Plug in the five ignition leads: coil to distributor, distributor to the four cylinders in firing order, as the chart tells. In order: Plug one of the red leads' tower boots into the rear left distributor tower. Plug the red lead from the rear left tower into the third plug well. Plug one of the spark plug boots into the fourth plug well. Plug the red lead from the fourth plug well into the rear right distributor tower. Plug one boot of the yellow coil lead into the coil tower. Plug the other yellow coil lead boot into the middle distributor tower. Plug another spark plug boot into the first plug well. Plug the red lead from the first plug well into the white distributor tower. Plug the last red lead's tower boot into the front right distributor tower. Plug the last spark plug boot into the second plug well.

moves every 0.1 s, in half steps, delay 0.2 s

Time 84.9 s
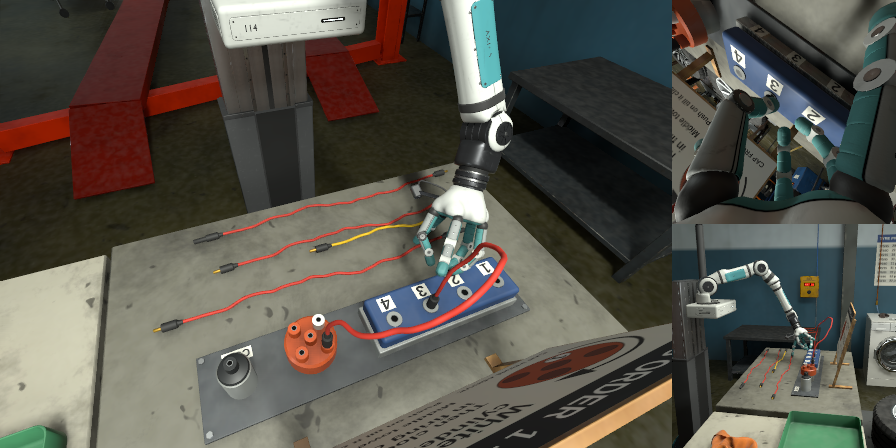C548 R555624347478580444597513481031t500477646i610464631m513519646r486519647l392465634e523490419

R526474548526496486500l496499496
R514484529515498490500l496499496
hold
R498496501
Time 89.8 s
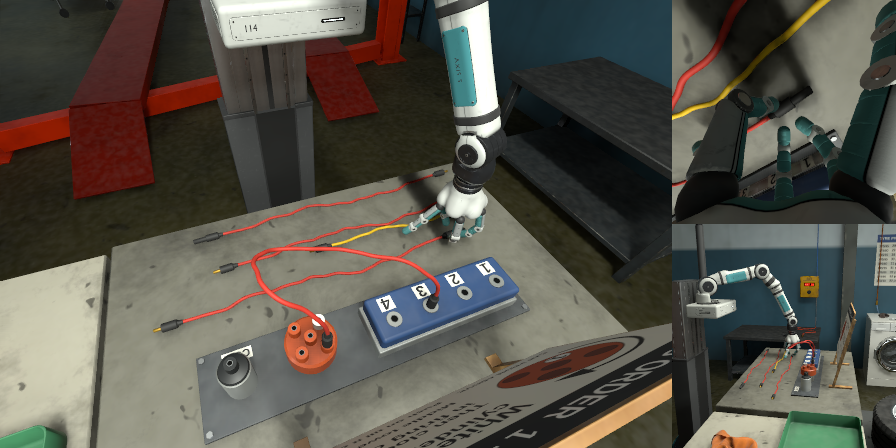C548 R574646385509599505539501408031t500476646i612464629m513519646r486519647l390465632e524497417

R498512501
R498506501
Rr500501500
R497502502
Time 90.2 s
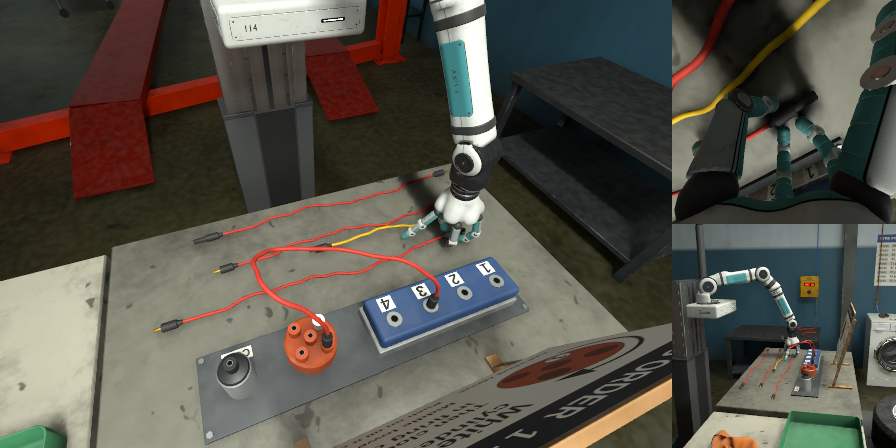C548 R574650385510599504538500408030t500476646i612464629m513519646r486518647l390465632e525501417

hold
Rr499502501
Rt500501501m500499501r500500501
Rt500504501m498497501r502498501
Rt500505500m498496500r502497501
Rt500506500m497495500r503497501
Rt500506500m496495500r503497501
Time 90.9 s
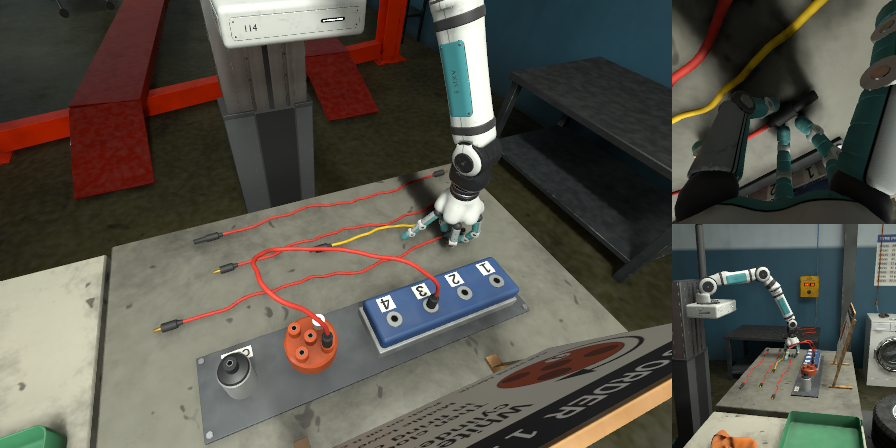C548 R574650385510599504538500408027t500479647i612464629m513518647r488517646l390465632e525502417

Rt500503500m496496500r503497501
Rt500499499m496495499r500501500
Rt500511494i499500501m495492495r505493496l498499498
Rt500521487i497501503m491486489r509487490l501500501
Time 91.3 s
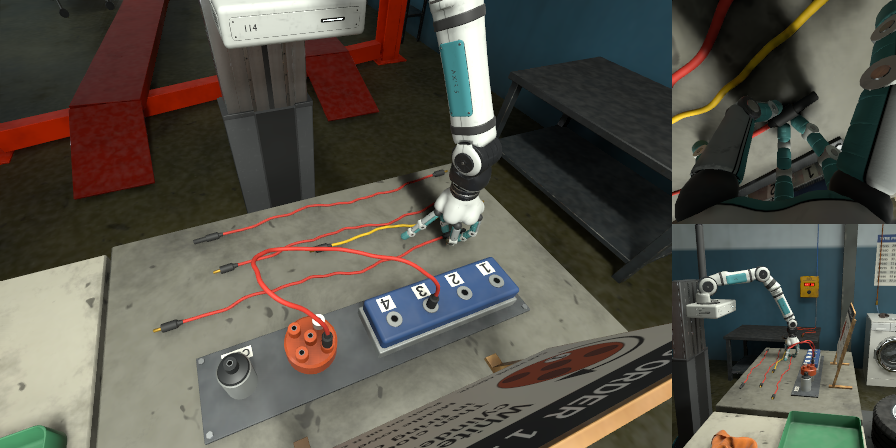C548 R574650385510599504538500408018t500482647i612464629m509513648r490513647l390465632e525501417

Rt500527482i495501504m487482485r513482486l504501503
Rt500525483i494502505l506502504
Rt500522485i494502505r510483488l506502505
Ri494502505m489482486l506502504
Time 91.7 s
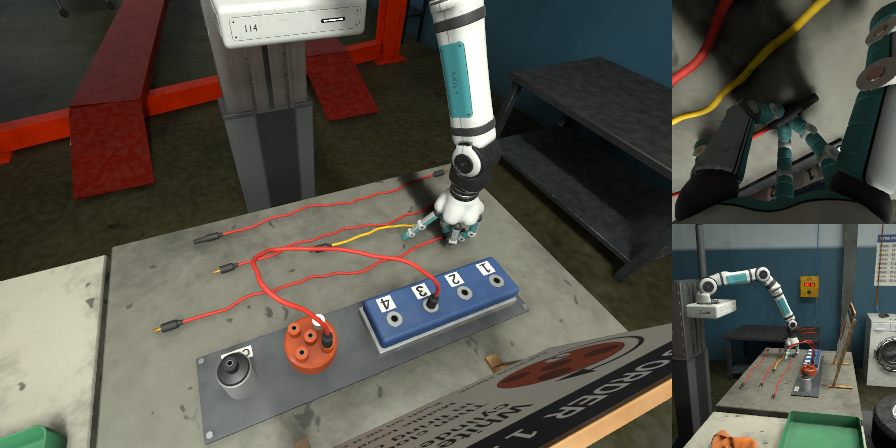C548 R574651385510599504538500408010t500488644i608465633m507511646r493511645l395466636e525502417

Ri494502504l506502504
Ri494502504l506502504
R498494501i494502504l507502504
R498472501i493502504
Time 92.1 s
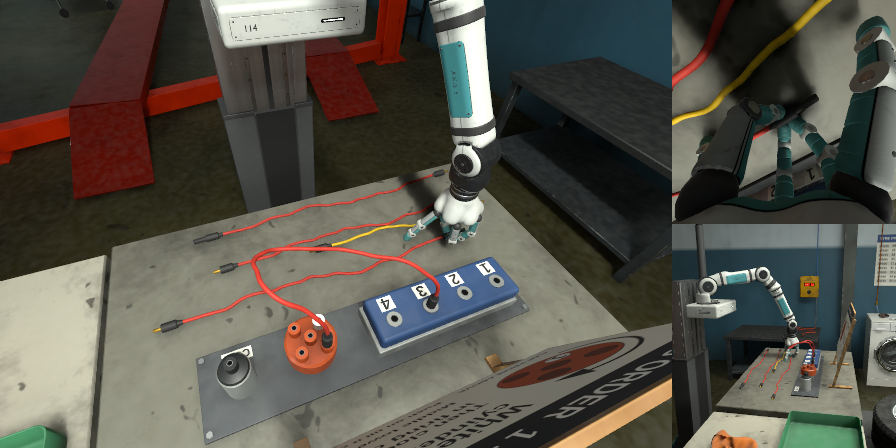C548 R574650385509599504538501408009t500488644i601467638m507511645r493511645l399467638e525502416

R497446499499498498500t500520486i493502504l506502504
R493414497494488502500i493502504l506502503
R487392491488476508500
R482380483481466515500
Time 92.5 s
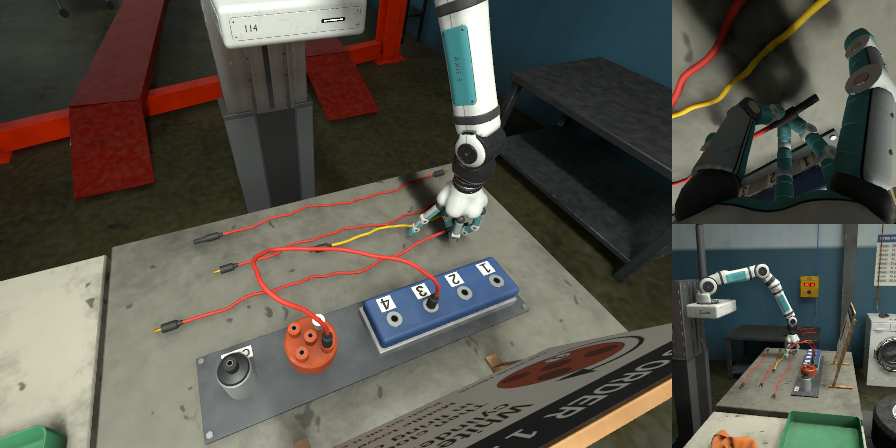C548 R573640385509600503542499409009t500488644i593470643m507511645r493511645l406470643e523492418

R476380477474460519500i498501501r510483487l502501501
R472386475470458524500
R468394473467458526500
R465404468463458528500
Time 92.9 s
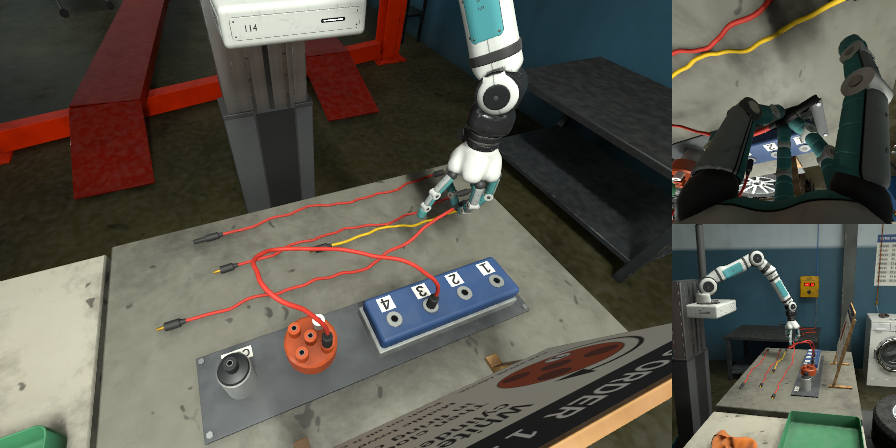C548 R569617380500599489563491423009t500488644i590471645m507511645r493511644l410471645e519477424

R462414463462460529500
R453430452463462531500
R442446442461464532500
R432468434462466534500
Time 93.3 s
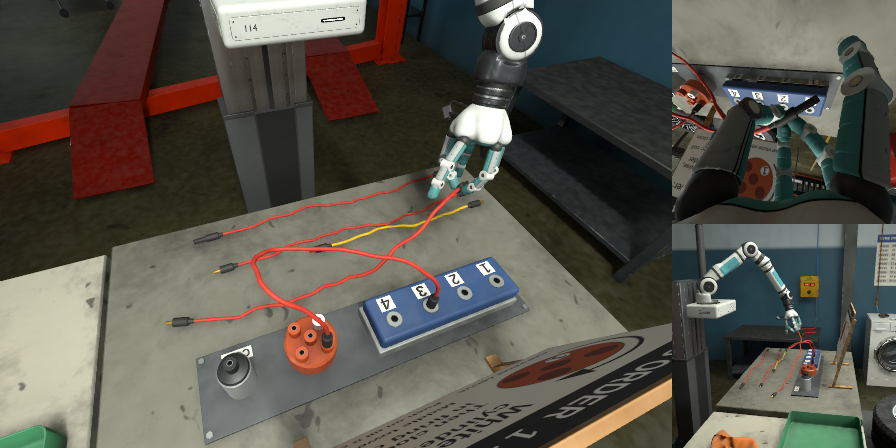C548 R561598372488591461585489449009t500488644i589471645m507511645r493510644l411471645e514463432

R429486429465468534500
R423502424467468533500
R419516421467470530500
R419534421472472527500
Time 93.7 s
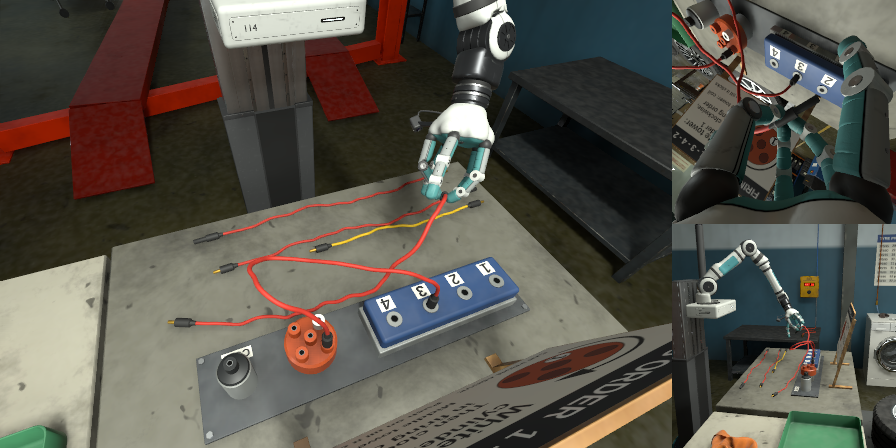C548 R547592356481574436596502474009t500488644i589471645m507511645r493510644l411471645e511461432

R424554422477472524500
R438572426483476518500
R459584431487480513500
R481584444492488505500
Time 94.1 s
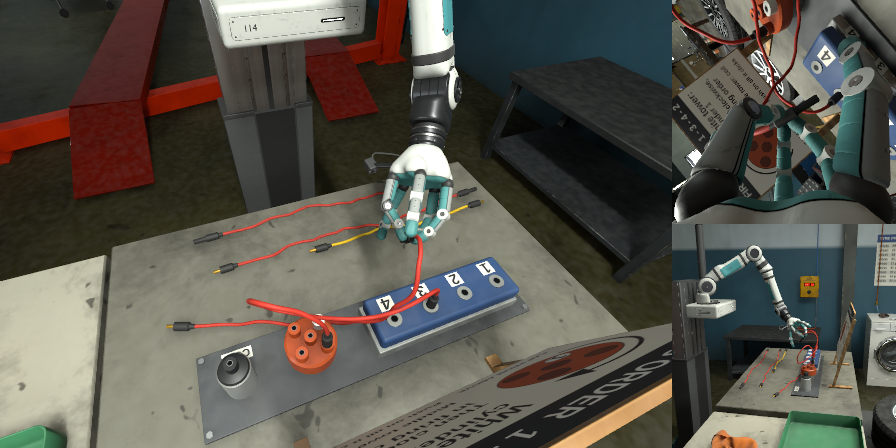C548 R531600338484558420598517493009t500488644i589471645m507511645r493510644l411471645e510469420

R496576457496494500500
R502556470
R501540483
R500520493
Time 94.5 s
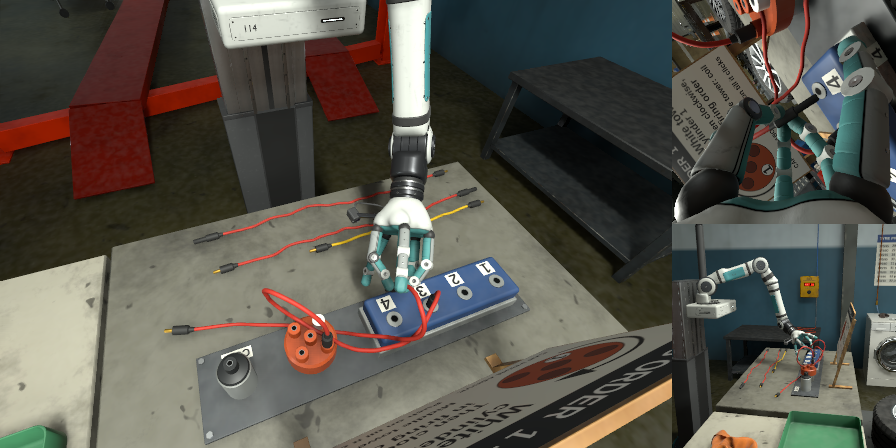C548 R528618326488553416598521499009t500488644i589471645m507511645r493510644l411471645e511490407

hold
Rt500519487m490482486
hold
hold
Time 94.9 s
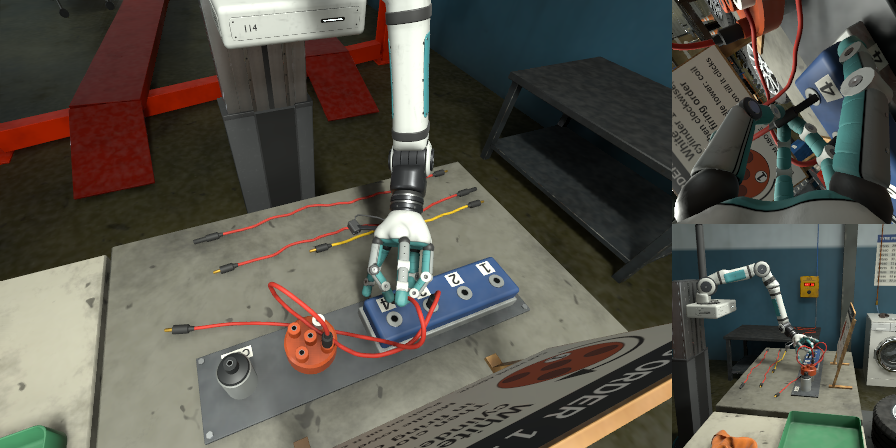C548 R529621325488553416598521499009t500488644i589471645m507511645r493510644l411471645e511493406

hold
R500502493
R502504485
R504504481499500498500
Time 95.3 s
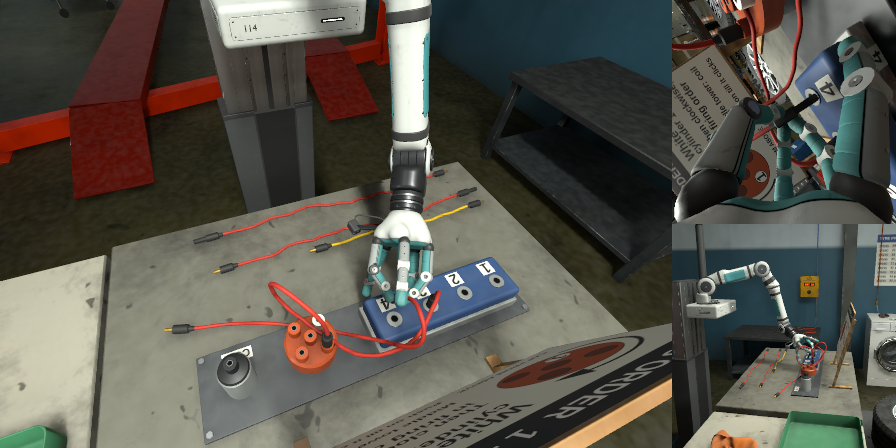C548 R529621324488553416598521499009t500488644i589471645m507510645r493510644l411471645e511493406

R505504482
R507504481
R508504479496500498500
R508504476
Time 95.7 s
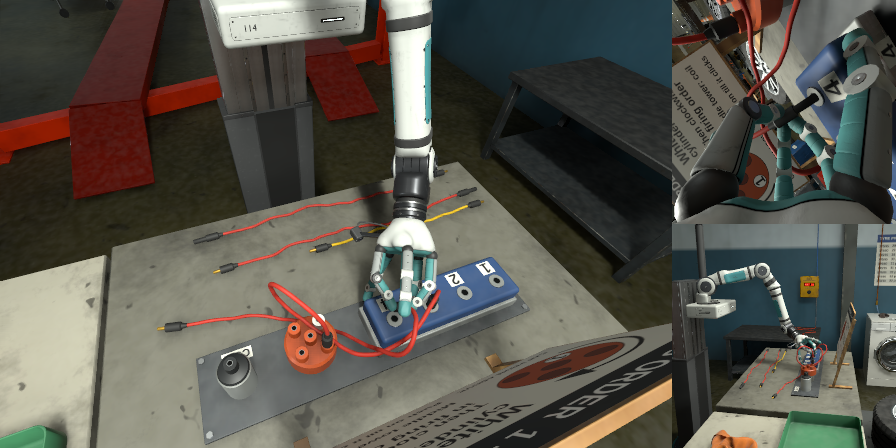C548 R530623321488553416598521499010t500487645i594468642m507511645r493511644l411471645e511496405

R507504477495500496500t500523484i494505504m488483487r511484488
R506502480i494505504
R503500486i495506504
Ri495506504m488482486
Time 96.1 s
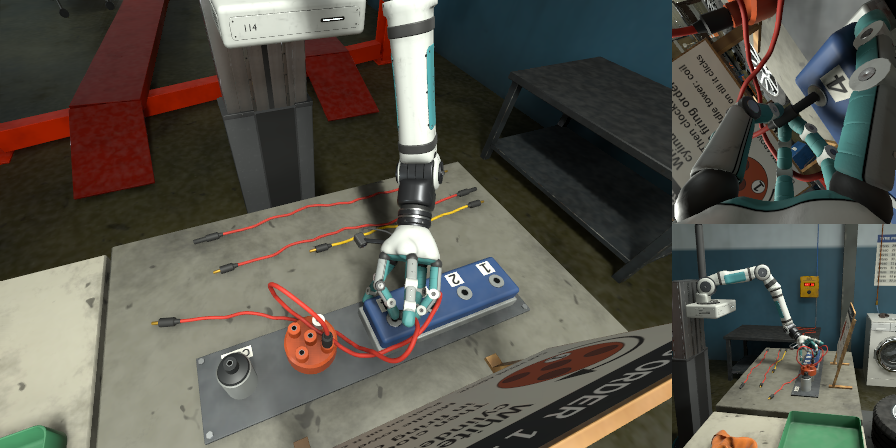C548 R531624318487554417598521498011t500486646i603462636m507511646r493512645l411471645e511498404

hold
Ri495506505
R504500491
R507504488i495505505m488481485
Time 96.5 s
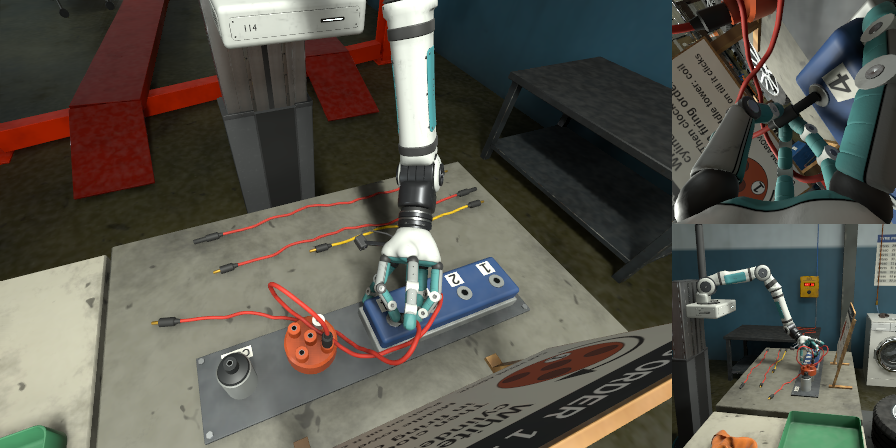C548 R531624317487553416598521498013t500486646i606462633m507512646r494513645l411471645e511499404

R507508486i495505505
R505508485i495505505
R502510489i495506505
R500510493
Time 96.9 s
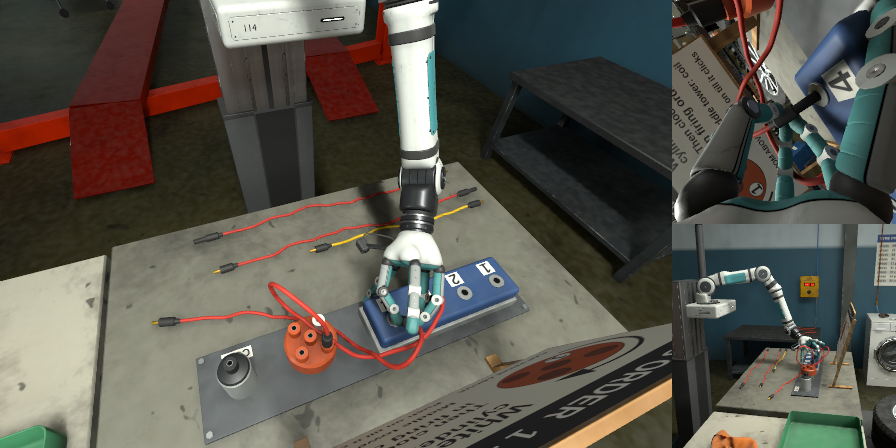C548 R532625316487554416598521499013t500485646i610459630m508512646r494513645l411471645e511500404

hold
R498508494
hold
R500508493
R500508496t500522485m489483487r509483488l501500500
